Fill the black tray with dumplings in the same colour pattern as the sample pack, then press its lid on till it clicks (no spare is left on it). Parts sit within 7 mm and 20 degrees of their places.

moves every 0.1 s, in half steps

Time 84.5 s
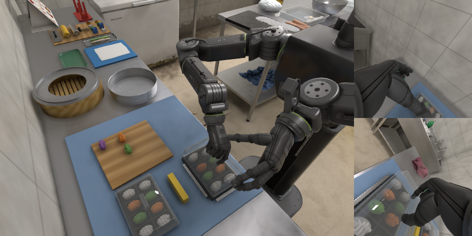C546 R529642344472595483553500415026t513513604i513565605m506538553r492536547l482535543e512604442 L528589307413548511504486599081t513510603i518411604m503410605r489410602l476412586e625543286

R502534500502500500500
R502532502
R502524502
R502520502
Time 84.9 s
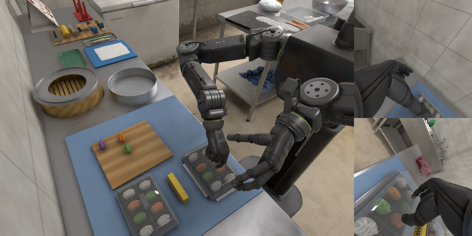C546 R529648344473595484553501415026t513513604i513565605m506538553r492536547l482535543e512606442 L528589307413548511504486599081t513510603i518411604m503410605r489410602l476412586e625543286

R502516500
R502516500
R502516502
R502520502
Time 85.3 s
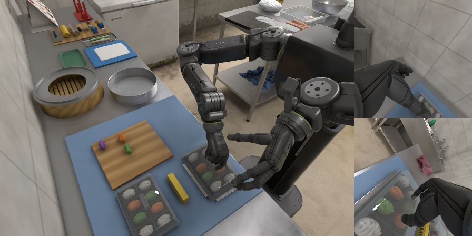C546 R529650344472595483553500415026t512513604i513564605m506538553r492536547l482535543e512607442 L528588307413548511504486599081t513510603i518411604m503410605r489410602l476412586e625543286

R500522502
R500526500
hold
hold
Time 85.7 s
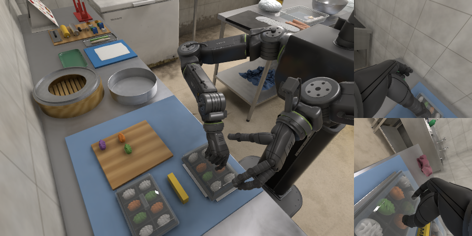C546 R529651344472594483553500415026t510512604i512563604m506538553r492536547l482535543e513608442 L528588307413548511505486599081t513510603i518411604m503410605r489410602l476412586e625543286

hold
hold
R498514502
R498504502
R498498500
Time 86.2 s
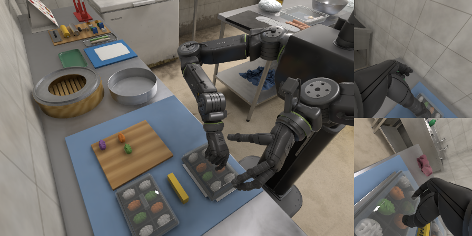C546 R529651344472595483553500415026t511512604i512564604m506538553r492536547l482535543e513608442 L528589307413548511504486599081t513510603i518411604m503410605r489410602l476412586e625543286

R500492500
R502490502
R502490502
Rt500513499r500501500
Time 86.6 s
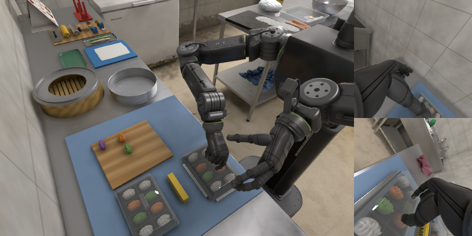C546 R529650344473595484553501415026t513513604i513565605m506538553r492536547l482535543e512607442 L528589307413548511504486599081t513510603i518411604m503410605r489410602l476412586e625543286

hold
hold
hold
R502494500
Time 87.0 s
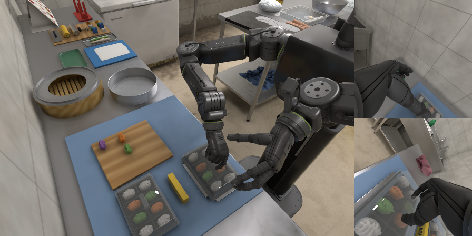C546 R529649344473595484553501415026t512513605i513565605m506538553r492536547l482535543e512607442 L528588307413548511504486599081t513510603i518411604m503410605r489410602l476412586e625543286

hold
hold
R502496502
hold
hold
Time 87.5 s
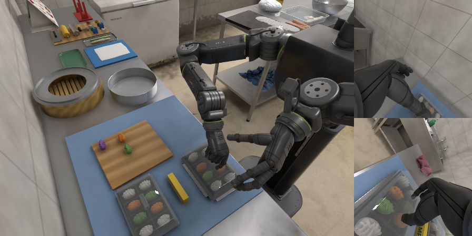C546 R529649344473595484553501415026t512513605i513565605m506538553r492536547l482535543e512607442 L528589307413548511504486599081t513510603i518411604m503410605r489410602l476412586e625543286

hold
R502502500
R504504500
R504504502t499512498i501487498
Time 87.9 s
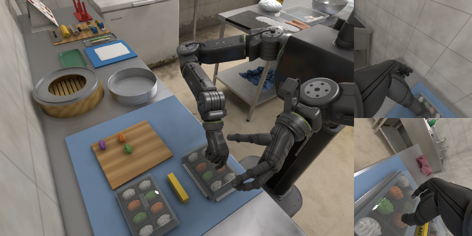C546 R529649344473595484553501415026t512513605i513565605m506538553r492536547l482535543e512607442 L528589307413548511504486599081t513510603i518411604m503410605r489410602l476412586e625543286

hold
R502500502
hold
hold
Rt500509499i501491499
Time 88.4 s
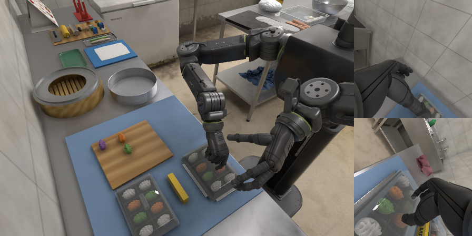C546 R529650344473595484553501415026t512513605i513565605m506538553r492536547l482535543e512607442 L528589307413548511504486599081t513510603i518411604m503410605r489410602l476412586e625543286

Rt500503500i500497500
Rt500499500i500501500
Rt500499500i500501500
Rt500498500i500502500
Rt500498500i500502500
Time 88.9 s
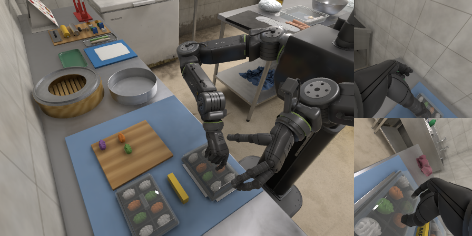C546 R529649344473595484553501415029t512511605i513567605m506538553r492536547l482535543e512607442 L528589307413548511504486599081t513510603i518411604m503410605r489410602l476412586e625543286

Rt500494500i500505500m500500501r500499501l500499501
Rt500490500i500510500m500499505r500500503l500500502
Rm500500505r500499504l500499503
Rm500500505l501498505
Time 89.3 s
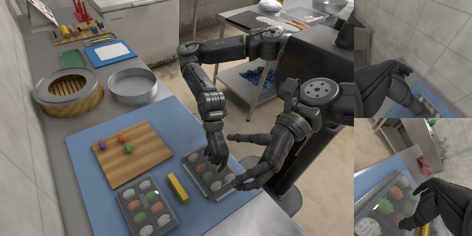C546 R529649344473595484553501415043t512502605i513577605m506537558r492535551l482534545e512607442 L528589307413548511504486599081t513510603i518411604m503410605r489410602l476412586e625543286

R502494500m500500505r500497504
R502468502t501500500r500499504l500500502
R506434504r500499503l500500502
R519406515e490452507
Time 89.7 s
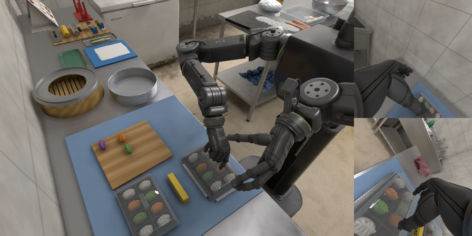C546 R529643344472595484553501415044t513501605i513577605m506537562r492534555l482533549e512605442 L528589307413548511504486599081t513510603i518411604m503410605r489410602l476412586e625543286

R534390525
R547386539
R553392544
R547412541
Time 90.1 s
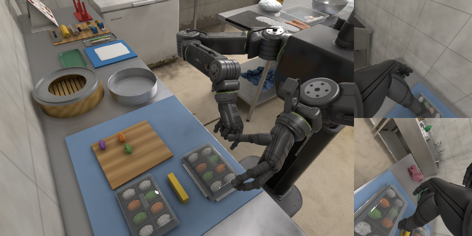C546 R537623350472595483553501415044t513501605i513578605m506537562r492533555l482533550e511595445 L528589307413548511505486599081t513510603i518411604m503410605r489410602l476412586e625543286

R538436531
R521464518
R511484507
hold
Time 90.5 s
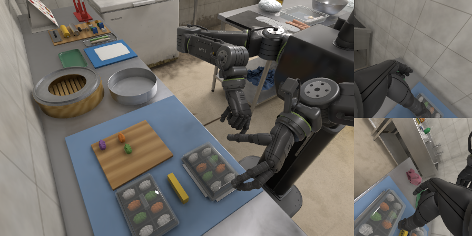C546 R540617353472595484553501415044t513501605i513578605m506537562r492533555l482533550e511591446 L528589307413548511504486599081t513510603i518411604m503410605r489410602l476412586e625543286

hold
hold
hold
hold
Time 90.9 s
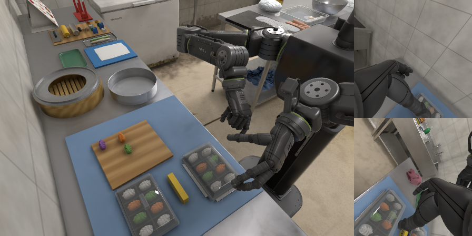C546 R540617353473595484553501415044t513501605i513578605m506537562r492533555l482533550e511591446 L528589307413548511504486599081t513510603i518411604m503410605r489410602l476412586e625543286

hold
hold
hold
hold
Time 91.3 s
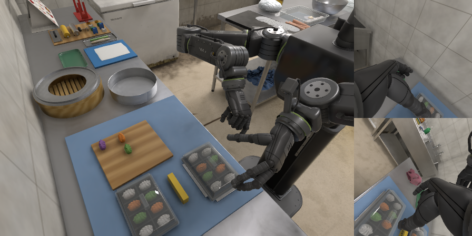C546 R540617353473595484553501415044t513501605i513578605m506537562r492533555l482533550e511591446 L528589307413548511504486599081t513510603i518411604m503410605r489410602l476412586e625543286

done
